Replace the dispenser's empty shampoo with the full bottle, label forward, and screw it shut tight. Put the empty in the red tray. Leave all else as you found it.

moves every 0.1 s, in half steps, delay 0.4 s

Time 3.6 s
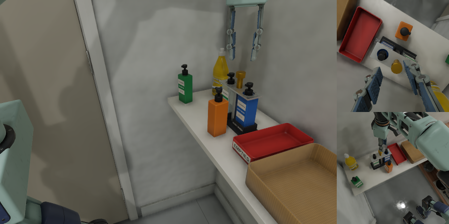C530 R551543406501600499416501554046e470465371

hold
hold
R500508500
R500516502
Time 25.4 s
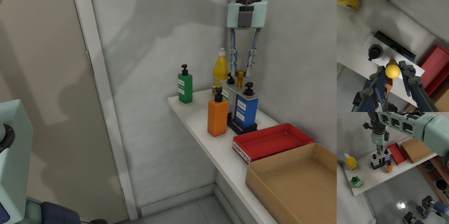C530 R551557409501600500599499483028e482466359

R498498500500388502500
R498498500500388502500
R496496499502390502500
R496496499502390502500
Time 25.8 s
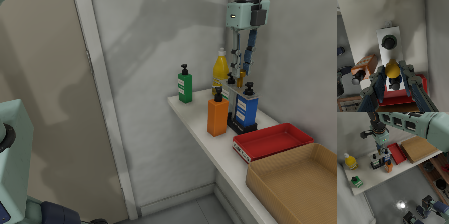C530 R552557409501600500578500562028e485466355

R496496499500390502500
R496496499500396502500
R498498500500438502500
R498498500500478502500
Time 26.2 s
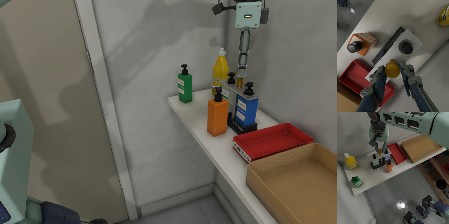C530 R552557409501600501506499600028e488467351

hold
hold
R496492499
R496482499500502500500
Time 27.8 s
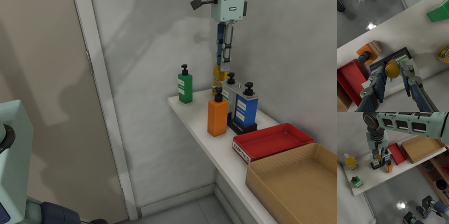C530 R536553414500600500495500600028e480457352

R490532539500536500500
R490536539500536500500
R491538541500538500500
R495540542500538500500
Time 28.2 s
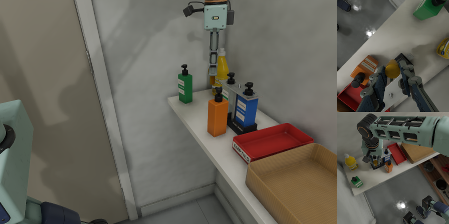C530 R532559422500600500523500597028e478460358

R497544542500536498500
R499546541502536498500
R498548536502532500500
R500552529500526500500
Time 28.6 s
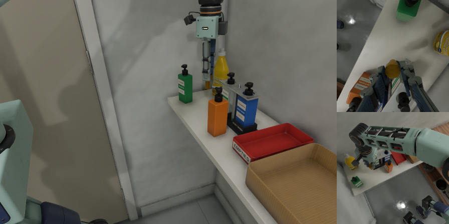C530 R530568430499600499550501587028e478469366

R499556522500518498500
R501556515500512498500
R501550506
R500540502
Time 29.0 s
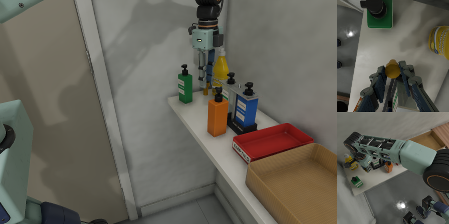C530 R529579438499600500569501572028e478480373

R500524502502500500500
R500510500
R500504500
hold
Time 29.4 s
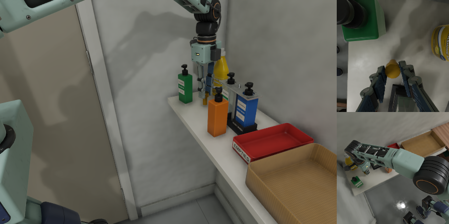C530 R529590440500600500573500568028e479488376

hold
R500502500500500500517
hold
R500500500
hold
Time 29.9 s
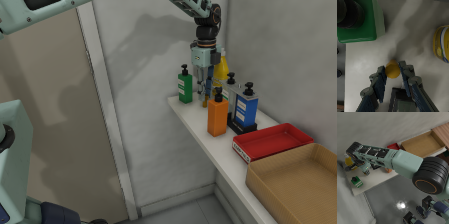C530 R529591440500600500573500568028e479489376

hold
hold
hold
hold
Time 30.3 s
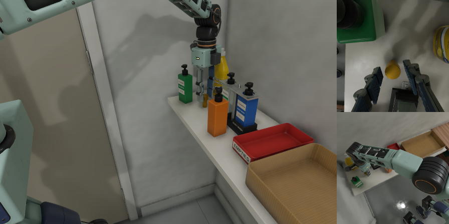C530 R529591440500600501573500568045e479489376

R500488498
R503474497500502500500
R510450490500506500500
R520434482498508500500
R533426472500512500500
R539428463500516500522
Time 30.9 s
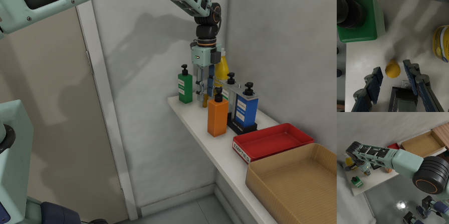C530 R530589440500600501573500568045e479487375

R543430454500520500500
R546436447500520500500
R546446438500522502500
R543454432500524502500
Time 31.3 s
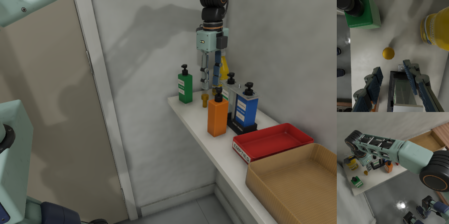C530 R536573434500600500579499561047e480479371

R538468430498524500500
R530484437498522500500
R521508451500518500500
R514528466500512500500
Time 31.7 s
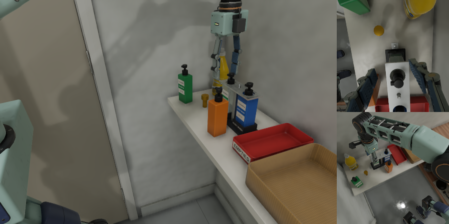C530 R546561421500600501588500547067e483472363

R506538481
R504540493
R500530498
R500518500500502500500
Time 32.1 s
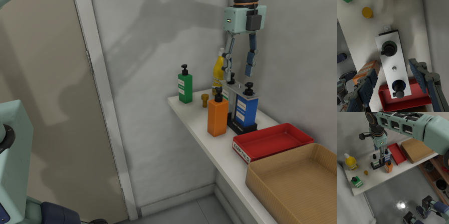C530 R551562410500600501594500534067e484468357

hold
R500502500500500500500
hold
hold
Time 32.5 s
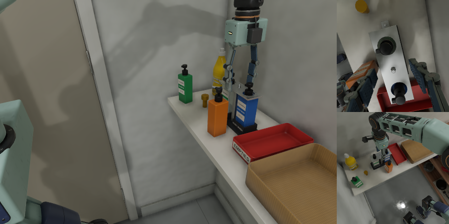C530 R551568409500600500594500533067e486470358

R502498502500500500460
R503496503500500500460
R502498500500500500460
R500500498500500500460
R500500498500500500460
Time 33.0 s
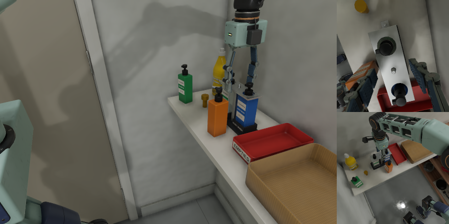C530 R551568409500600500594500533067e486470358

R500500500500500500490
R500500500500500500490
R500500500500500500490
hold
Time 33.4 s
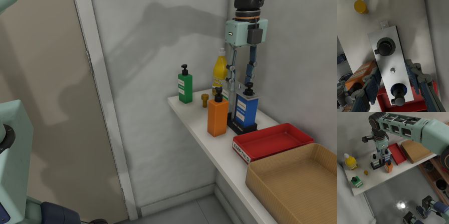C530 R552568409500600500594500533051e486471358

hold
R500490500
R500478500
R500456500
R498440502e485480501
R493432505
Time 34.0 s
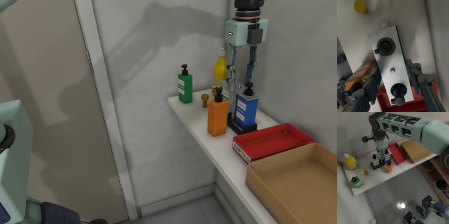C530 R552568409500600500594500533050e486470358

R483432511
R470448518
R455464529
R442490539
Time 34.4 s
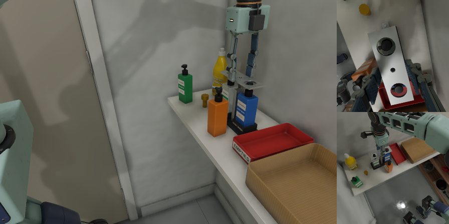C530 R551556410500600501594500533050e483466357

R437514544
R437542544
R438560542
R442574532
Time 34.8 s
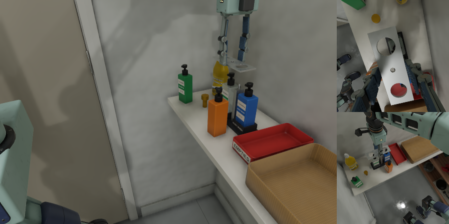C530 R542548415500600500594500533050e477460359

R448580522
R458588507
R464594496
R471594492
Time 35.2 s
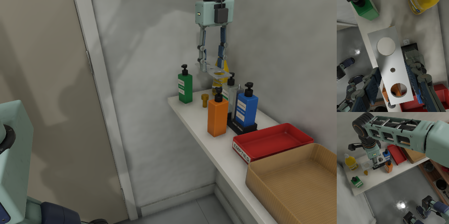C530 R529560424500600500594500533050e472460364

R475592491
R483582494
R489574495
R497558497
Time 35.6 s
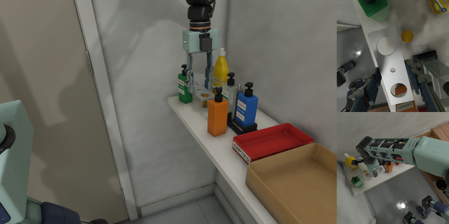C530 R520580424500600500594500533050e472464367

R498542500
R500522500
R500512500
hold
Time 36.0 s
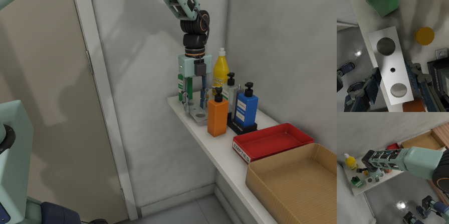C530 R518597423500600500594500533050e475471371

hold
R500502500500500500514
hold
R500500500
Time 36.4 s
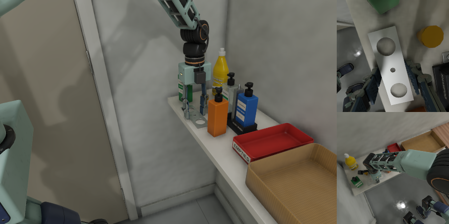C530 R518600423500600500594500533050e475473371

R500500500
hold
hold
R502488498500502498500
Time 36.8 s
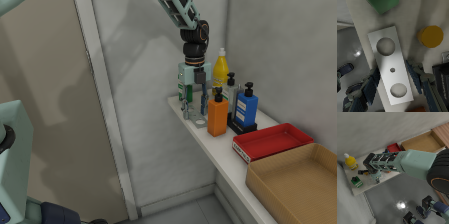C530 R518600423500600500594500533065e475473371

R503474497503506497500
R508452492505516495500
R516434485508526492500
R521426478513536488500
R526426473519546486477e458426468
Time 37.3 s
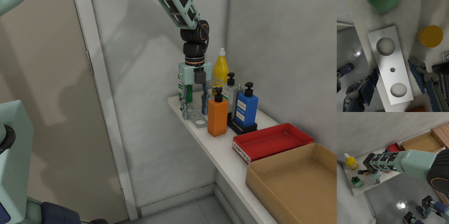C530 R518599423501600501595499532065e475471371

R529428469521552486500e456430466
R529432471523552487500
R530438476527552488500
R531442480529552490500
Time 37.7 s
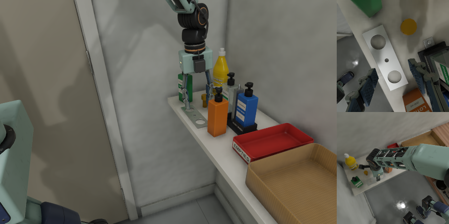C530 R522585419509599508599490510065e468456364

R536448487530550492500
R538452496532548493500
R540462505532546495500
R543472511531542497500
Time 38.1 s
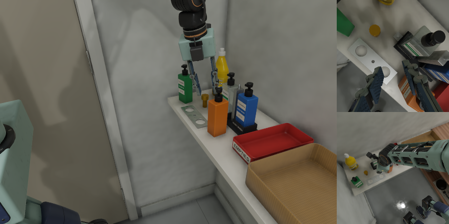C530 R528570413524595521593483468042e460444356

R543492518527532498500
R540508521521522498500
R532524521511512498500
R523530517504504499500
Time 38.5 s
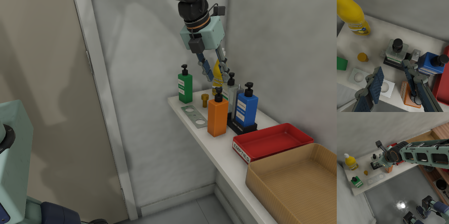C530 R536561413538587532575491434042e458441352

R514524513
R509514506
hold
hold
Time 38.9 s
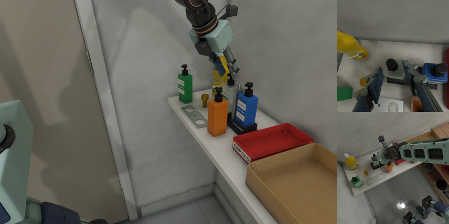C530 R544563418544582536564500423042e464445354

R500500500
hold
R500502500500500500479
R502506502
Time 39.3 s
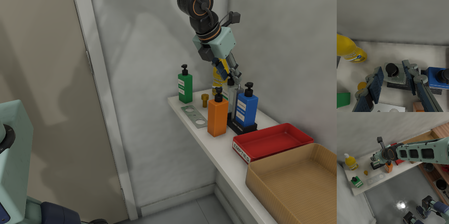C530 R546566419544582537564500423042e466447355

R502508502
R502506502
hold
hold
R500494500500500500497
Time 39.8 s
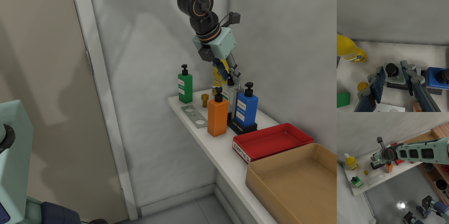C530 R546567419544582537564500423024e466447355

R500482500
R500458500
R498440500500502500500
R494422501
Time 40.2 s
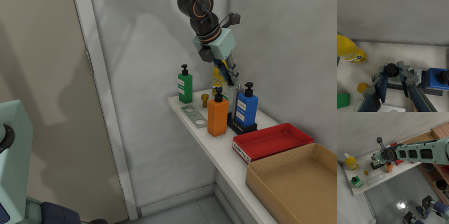C530 R546566419544582537564500423023e466447355

R487412501500502500500
R486406499500504500500
R484402497500504500500
R483406494500504500500
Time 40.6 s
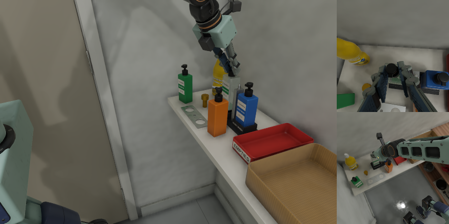C530 R546554419545582537563500423023e459442353

R485414486500504500500
R489432473500504500500
R495452456
R499474436500502500500
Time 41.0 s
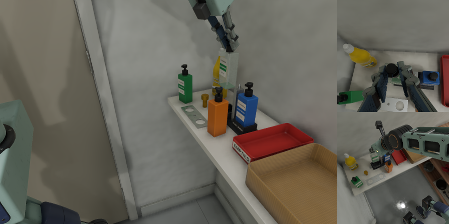C530 R542534419545582535561500421023e447434349

R503494421500504500500
R507508411
R508516408
R514526407498502502500
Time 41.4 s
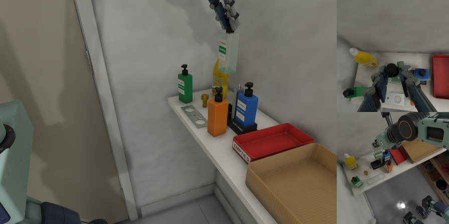C530 R541522409546582535560500420023e442429341

R518536418
R523548431500502500500
R530560439500504500500
R535572450
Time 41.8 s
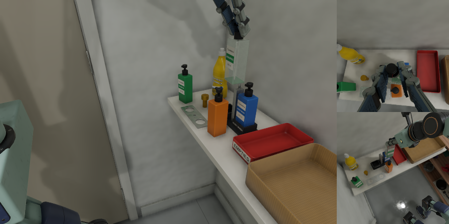C530 R543525389547582534558500419023e441426331

R539580461e570526499
R540582466498502500500
R537576469
R529558478
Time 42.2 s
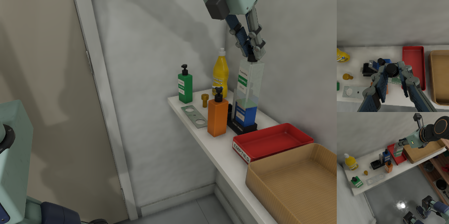C530 R549538376547582533557500418023e450428328

R519534486
R507514495
hold
R498500500
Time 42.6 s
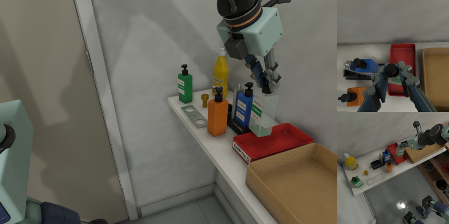C530 R557554370547582532556500417023e465435325

hold
hold
R500508500
R500518500
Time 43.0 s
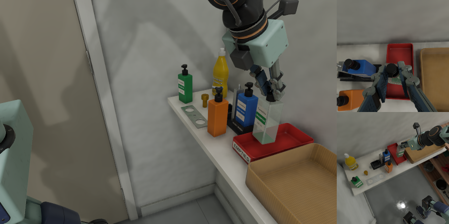C530 R558556369548582532556500417023e468436324

R500534500
R500544500502500500500
R500540500
R500530498
R500518500
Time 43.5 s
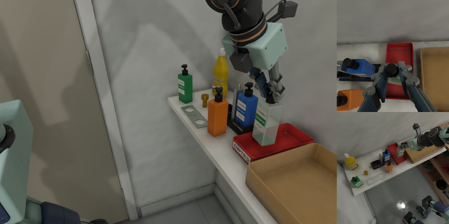C530 R558559369548582532556500417023e471438321

R500512500
hold
hold
hold
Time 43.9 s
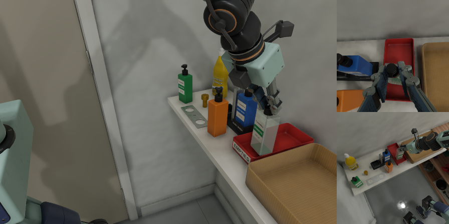C530 R558567369547582532556500417023e478442315

R500502500500500500519
hold
hold
hold
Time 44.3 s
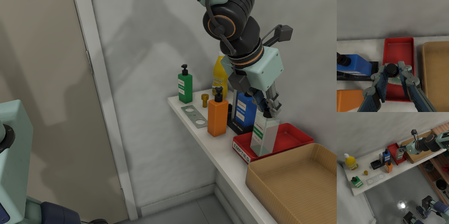C530 R558567369548582532556500417023e478443314

hold
hold
hold
R495490497
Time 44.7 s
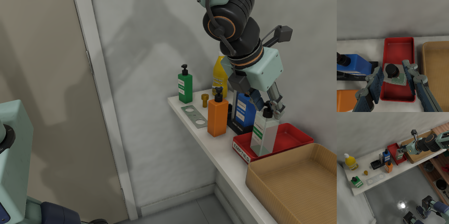C530 R558568369548582532556500417042e478443314

R487478493
R475456491
R466440495500498500500
R459434510500496500500
R458442526500494502500
R457454546500490502500
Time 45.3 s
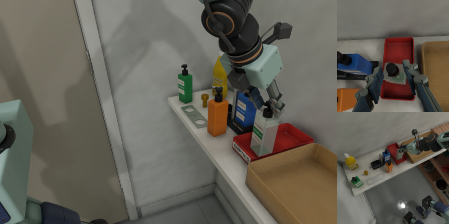C530 R556564368548582532556500417042e473439315

R456466560500488502500
R454484572498488500500
R454498582498486500500
R452506588500484500500
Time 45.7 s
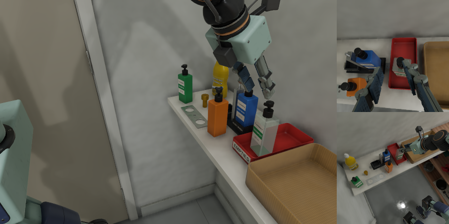C530 R547551371546582534559500419042e458430322

R452508588500484500500
R452510588500486500500
R453510592502488500500
R456510591502490500500
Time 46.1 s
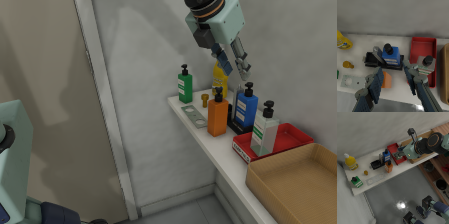C530 R537548388543582538567500426042e453430329

R455512586500490500500
R454512588500492498500
R456514591502494498500
R456514591502494500500
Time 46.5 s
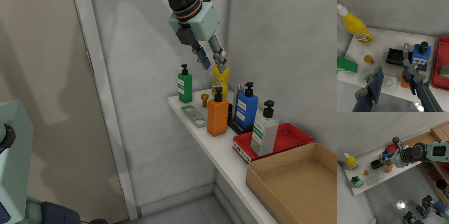C530 R527550407539582543574500433042e451431339

R456514589500494500500
R457514587500494498500
R460514579502494498500e467526556
R471510557e473520541
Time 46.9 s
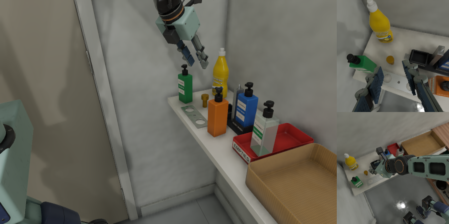C530 R517553426536582545578500437042e447435351

R481504539500498500500e484514525
R492500519e496506509
Re502502502
hold
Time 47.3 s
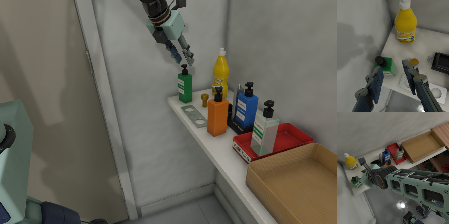C530 R508556444535581547580500440042e440441364

hold
R502508502
R505520507
R511534517
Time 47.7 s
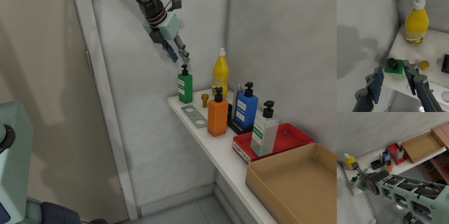C530 R506557448535581547580500441042e439442365

R514544521
R514544521
R513536517
R510522512
